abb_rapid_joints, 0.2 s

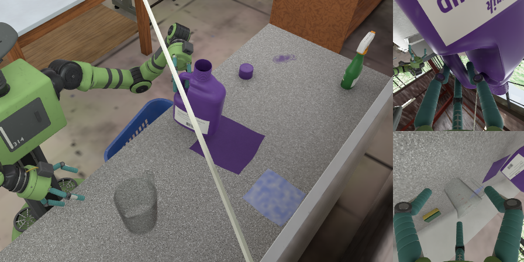R joints 111 56 -87 130 -83 56 -134, 432 -54 143, 39 59 -70, -62 74 28, 102. L joints 21 51 42 101 113 -90 -27, 435 388 227, 65 -76 -10, 75 65 -7, 35. Torso joints 633. Camera 1033 -273 1070, -40 50 -77, 78 63 1
T_ROB_R: MoveAbsJ [111.4,56.4,-86.6,129.8,-83.4,55.7,-134.1], vmax, fine, tool0;
T_ROB_R: g_MoveTo 101.9;
T_ROB_L: MoveAbsJ [21.0,51.3,42.4,100.7,113.0,-90.0,-27.2], vmax, fine, tool0;
T_ROB_L: g_MoveTo 35.0;
Set_torso [633.1];

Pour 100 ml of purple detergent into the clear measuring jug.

T_ROB_R: MoveAbsJ [111.4,56.6,-86.5,130.0,-83.4,55.6,-134.1], vmax, fine, tool0;
T_ROB_R: g_MoveTo 102.0;
T_ROB_L: MoveAbsJ [20.6,50.0,40.1,112.9,116.0,-87.5,-17.3], vmax, fine, tool0;
T_ROB_L: g_MoveTo 0.0;
